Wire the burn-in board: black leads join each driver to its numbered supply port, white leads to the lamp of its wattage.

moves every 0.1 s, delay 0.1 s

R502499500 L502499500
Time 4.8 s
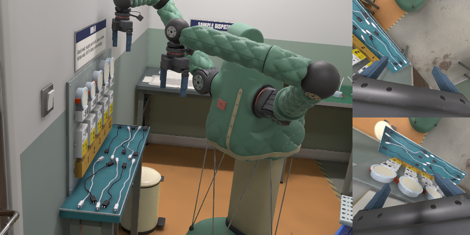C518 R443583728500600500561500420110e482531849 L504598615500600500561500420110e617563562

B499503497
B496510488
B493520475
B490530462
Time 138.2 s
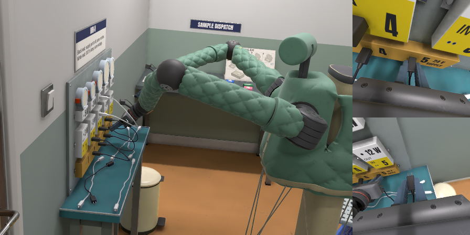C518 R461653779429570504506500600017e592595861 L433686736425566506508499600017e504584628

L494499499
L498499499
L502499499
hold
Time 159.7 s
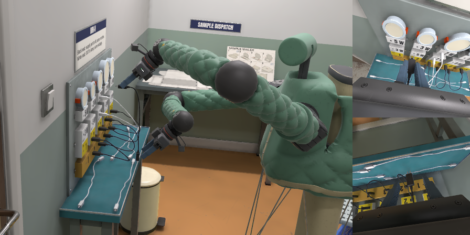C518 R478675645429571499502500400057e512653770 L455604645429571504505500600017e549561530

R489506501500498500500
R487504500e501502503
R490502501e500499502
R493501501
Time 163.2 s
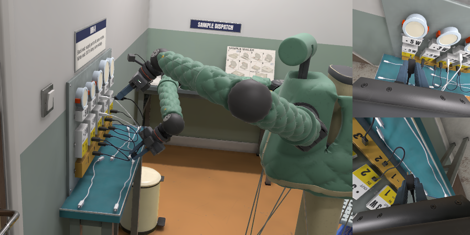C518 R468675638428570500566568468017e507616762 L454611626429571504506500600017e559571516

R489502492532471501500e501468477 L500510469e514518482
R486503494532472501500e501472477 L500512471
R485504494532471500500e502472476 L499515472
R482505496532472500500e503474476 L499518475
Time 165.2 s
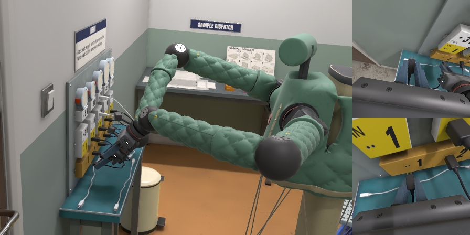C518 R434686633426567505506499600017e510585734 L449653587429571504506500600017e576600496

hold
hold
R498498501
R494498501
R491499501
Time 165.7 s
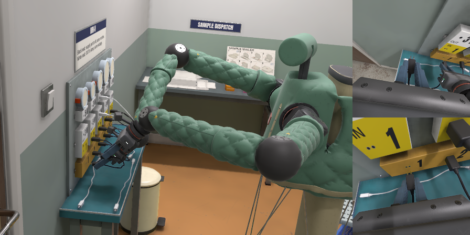C518 R433686633426567505506499600017e510585734 L449652587429571504506500600017e576600496

R490499501499499500500
R489498502
R489498502
R489498502
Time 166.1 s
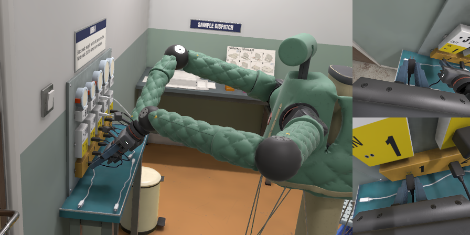C518 R428686633426567504505500600017e510587734 L449653587429571504506500600017e576600496

R488498502e498508490
R487498502e498508490
R488498502e497511491
R490498502
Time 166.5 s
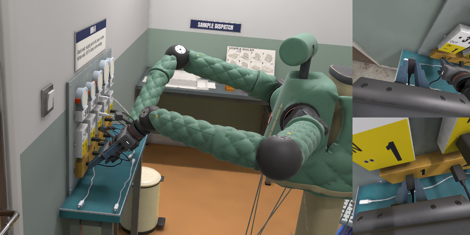C518 R427686633427568504505500600017e510587733 L449652587429571504506500600017e576600496

R494498502
R498498502
R501498501
R502498501
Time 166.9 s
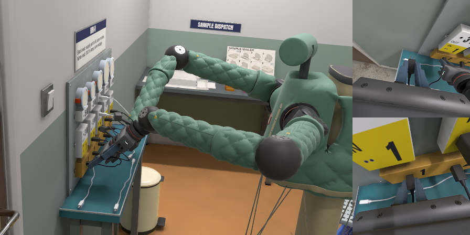C518 R427686633427568504505500600017e510587734 L448653587429571504506500600017e576600496

hold
hold
hold
hold
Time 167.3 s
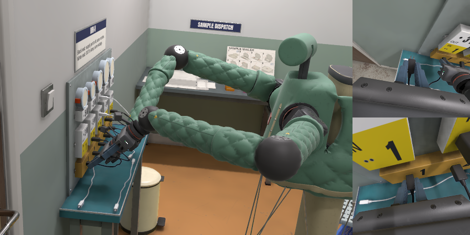C518 R427686633426567504505500600017e510587734 L449653587429571504506500600017e576600496

hold
hold
R502498501500501500511
hold
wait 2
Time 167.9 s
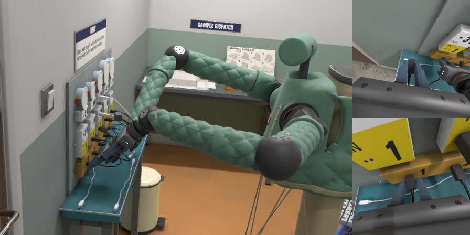C518 R427686633426567504506500600028e510587734 L449652587429571504506500600017e576600496

hold
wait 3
R502497501
R505495501
R510491502
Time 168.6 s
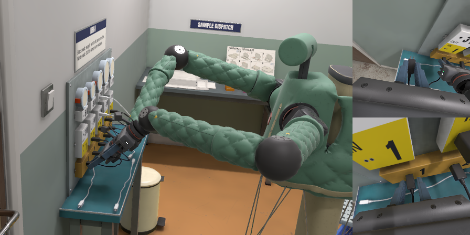C518 R427686633426567505506500600028e510587734 L449653587429571504506500600017e576600496

R518487503
R527483505e504487503 L501499503
R538480508 L501500507
R547479512 L500502514e486493508
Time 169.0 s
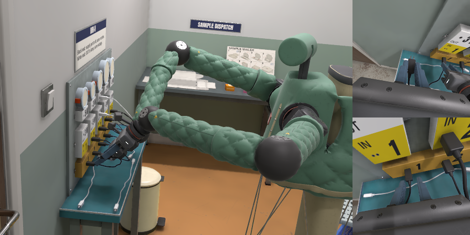C518 R436681634426567504506500600028e511582736 L449653587429571504506500600017e576600496

R554482516 L498504522
R557483521 L497506531499501500500
R557485525500501500500e508481518 L496510539
R550487532500503500500e509482520 L495512543
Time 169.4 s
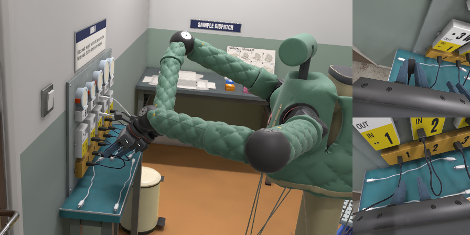C518 R457674641426567504506500600028e515572744 L448655597429571504506501600017e570597500

R541490539500504499500e509485523 L494512543
R530492548500507499500e508491531 L491511539
R519494557500509499500e508494537 L487509533500501501500
R510496564500511499500 L484508525
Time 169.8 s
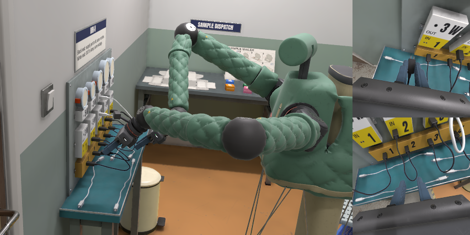C518 R473670657426567509513501599028e520564755 L444661613429571504506501600017e555594509

R504496569500512499500 L481507519
R502497570500512499500 L482504513
R501497571500513499500e515500548 L484504508
R502497570500513499500e517500545 L488502505
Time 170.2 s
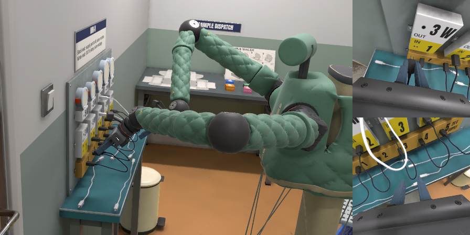C518 R474670685430568520528501596028e526562775 L436664620429570504507501600017e546593517

R502497570500513499500e519501545 L492500503
R502497570500512499500 L496499502
R501496571500512499500
R502497569500512499500e523506544
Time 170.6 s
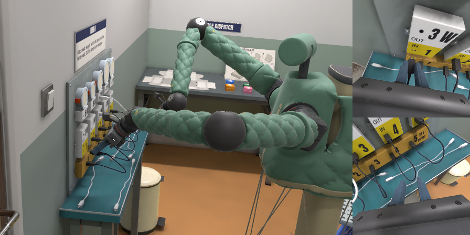C518 R475669713435569532545501590028e535561795 L433665621429570505507501600017e544594519

R501497570500513499500e525506543
R501497567500512499500e525519548
R502498565500512499500e524542558
R502498558500510500500e523553558
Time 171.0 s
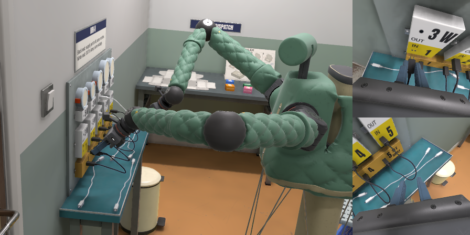C518 R476668741443570542559500581028e547564816 L433665621429570505507501600017e544594519

R502499549500509500500e520549547 L501498502
R502498536500506500500e515533529
R501498522501504500500e508521517
R501497511501502500500e501514506
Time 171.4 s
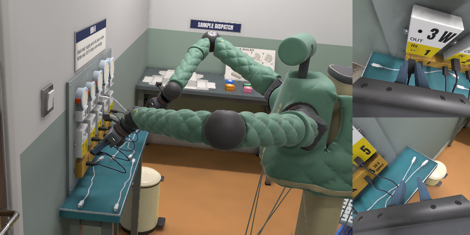C518 R476668759448571547568501574028e558581836 L433665622429570504507501600017e544594519

hold
hold
R501499500
hold
R499501502500501500500 L499498500
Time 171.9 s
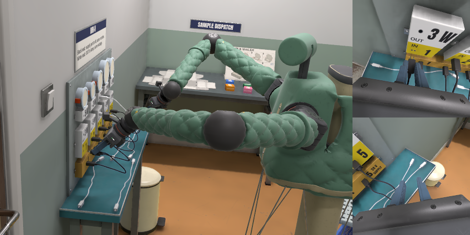C518 R476668761449571549569500573028e560584839 L433665622429570505507501600017e543594519

R495504506500503500500 L496498500
R488511513500506500500 L493499501
R480519521500509500500 L490499501
R473525527500512500500 L489499501
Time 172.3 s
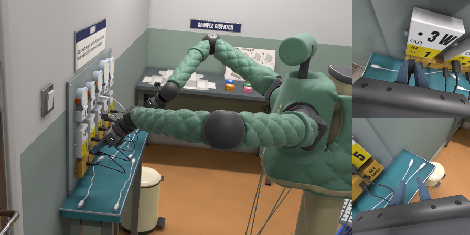C518 R474670763451571551572500570028e558585839 L431665622429570505507501600017e543594520

R468528531500514501500e481518490 L489498501501499500500
R467530532500515501500e478518486 L489498501
R467530532500514500500e480530491 L488499501500500500500
R470531531500513500500e482538494 L487499500
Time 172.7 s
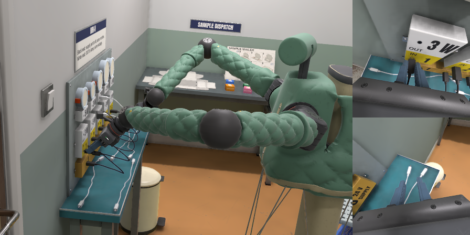C518 R461682775461571559583500555028e553592836 L427665622429571504506500600017e541594522

R475532528500511500500 L488499501
R481530522500508501500 L489499500
R487526514 L492499500
R494522509 L496499499
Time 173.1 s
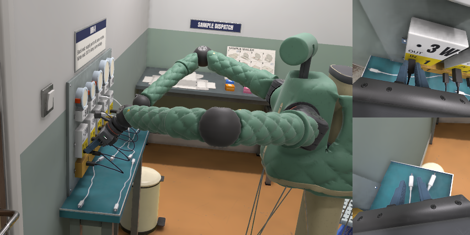C518 R451694786471571565591500541028e547603834 L426665622431572504507501600017e540593523

R498516505500500500500 L500499500
R500509502 L502499500
R501505500
hold
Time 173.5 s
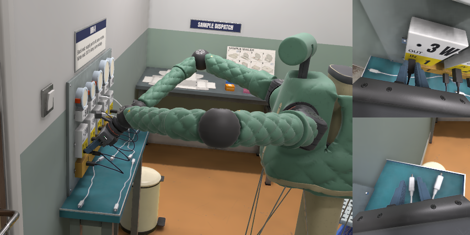C518 R449702789472571565592500540028e546608834 L426665622429571504506501600017e540594522

hold
R501498500
R501499500
hold
hold
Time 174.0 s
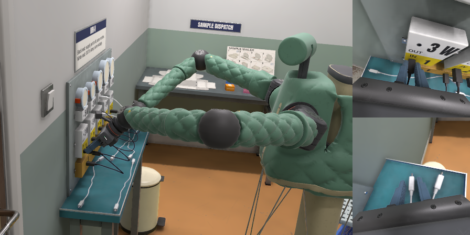C518 R449703789471571565592500540028e546608834 L426665622429570504507500600017e540594522

R501498500500500500472 L502498500500500500511
hold
hold
hold
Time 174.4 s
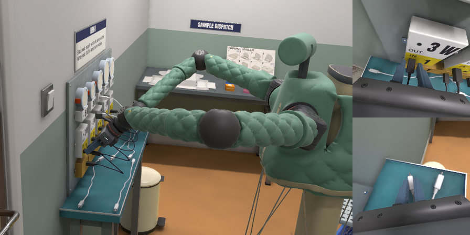C518 R449703789472571565592500540012e546608834 L426665622429570504507501600028e540594522

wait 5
L504495500
L508492500
L514486500
L518483499e505493498
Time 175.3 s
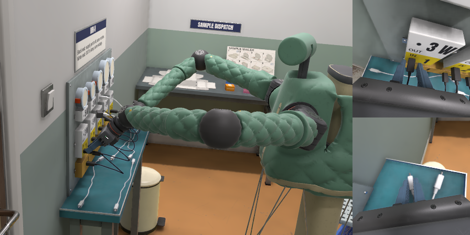C518 R449703789472571565592500540012e546608834 L428664622429570504507500600028e541593521

L516483499
L512487499
L506494500
L503497500
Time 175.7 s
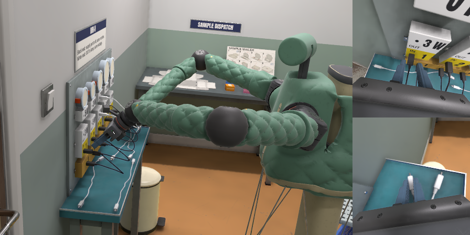C518 R449703789471571565592500540012e546608834 L433658622429570504507500600028e545591519

hold
L501498500
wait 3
L501498499
hold
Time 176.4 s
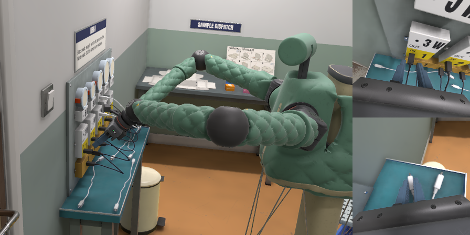C518 R449703789472571565592500540012e546608834 L434658622429570504507500600028e545590519

hold
hold
L501498501500500500481
hold
hold
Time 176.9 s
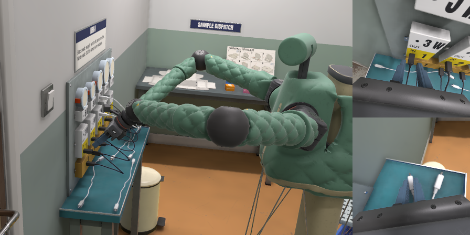C518 R449703789472571565592500540012e546608834 L434657622429570504507500600028e546590519

L501499500
hold
hold
L504498501501499500500
L510497502504496500500
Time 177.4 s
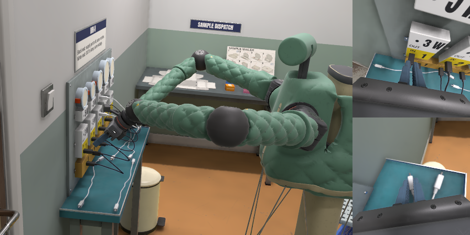C518 R449703789472571565592500540012e546608834 L434658622429570504507500600008e545591519

L522495506509491500500
L536494510515485499500
L548493515521480499500e504510494
L555493522525476499500e501509497
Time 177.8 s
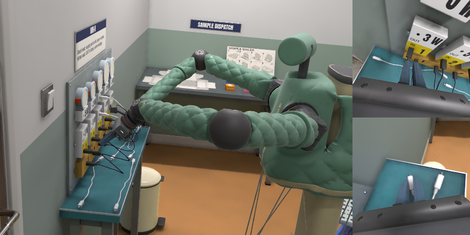C518 R449703789472571565592500540012e546608834 L442656624429570504495489599008e548592516

R501499500 L555495530527473498500e492510504
L552498538527472498500e482509512
L546499545527473498500e472508523
L542502551527473498500e464508531
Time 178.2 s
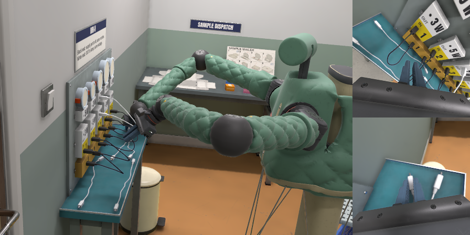C518 R449703789472571565592500540012e546608834 L463654635429570504461455580008e547596516

L537503555527474498500e458510539
L533505559527474499500e453513548
R502497500 L528506560526474499500e452515552
R504493500 L526508561526474498500
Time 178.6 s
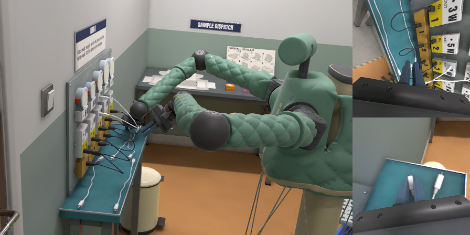C518 R449703789472571565592500540012e546608834 L479656656429570504437434540008e532598530

R507486499 L521508562525475498500
R511477498500498500500e505490503 L518509562525475499500e457531564
R516467497500496500500e511484507 L516510562526474499500e461534566
R521455495500493500500e518480512 L514511562528473499500e466539567
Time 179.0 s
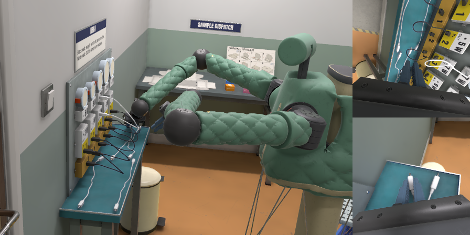C518 R451699789471571564591500541012e548606835 L488660681430571504429430490008e513607555

R524448493500490500500e524480516 L511511559528473499500e473543563
R526442490500486500500e529479519 L508512557529472499500e478548562
R526440489500484500500e532480519 L505513552529471499500e486551557
R526436488500483500500e534481519 L502513548530470499500e491554552
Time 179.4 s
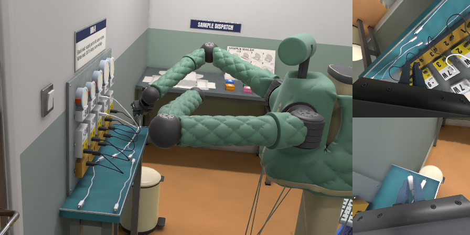C518 R460679787462571559584500554012e560596843 L492665706430571504442446439008e502623582

R524437486500483500500e533484517 L499513540530471499500e497553542
R520438484500483500500e529485514 L495511530528472499500
R516435480501482500500e526484511 L490511522525475499500
R512436478501482500500e521484507 L485508515519481500500
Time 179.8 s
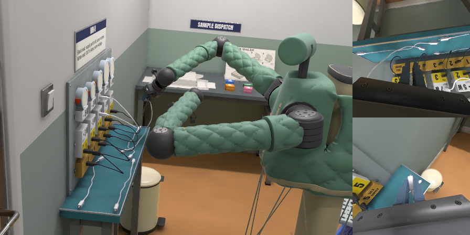C518 R470654781448571548569501573012e575588851 L492671724430571504474480405008e500644601

R507437474500482500500e515484503 L482506509513488501500
R503441471500482500500e509484499 L480502504507494501500
R498449467500483500500e500484494 L483500501
R493459461500483500500e491485489 L488499500
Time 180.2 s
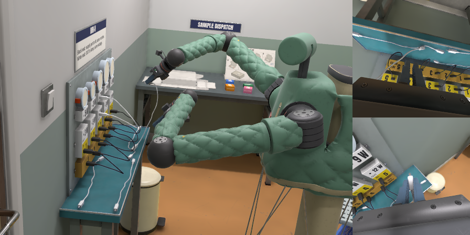C518 R473629771438571534548500588012e583581853 L485674729429571504494500400008e501653604

R487470455500484500500e480485483 L495498500
R482480449500485500500e472486478
R480488448500486500500e468489476
R479491446500486500500e467490474 L502498499
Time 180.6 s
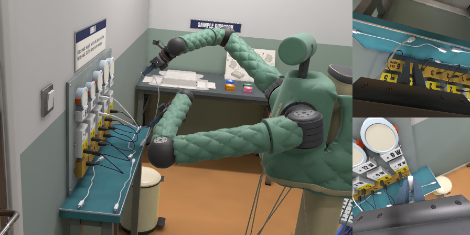C518 R468616754432571520528500596012e577573846 L482674729429571504494500400008e501652604

R482488454500488501500e472492476
R486481462499490501500e479492480 L503498499
R492471473499493500500
R498463483500495500500 L503498500
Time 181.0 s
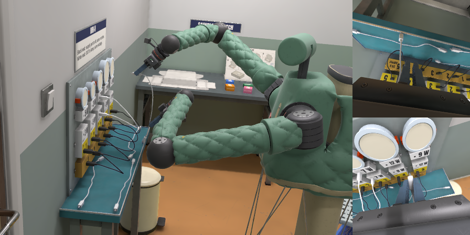C518 R459612736430571507511500599012e567568837 L482674729429571504494500400008e501652604

R502458491 L503496499
R503457496e502486493 L504491499
R504458498 L505486499
R504464498 L506482499
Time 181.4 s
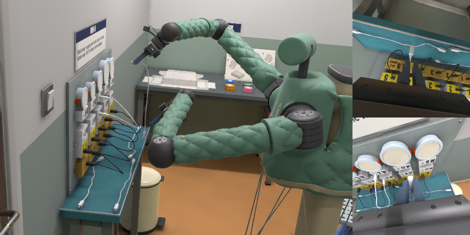C518 R459596731430571504506500600012e567562833 L483673729429571504494500400008e501652605

R503473499 L506483499
R502482499 L504486499
R501490499 L503492499
R501495499 L502495499
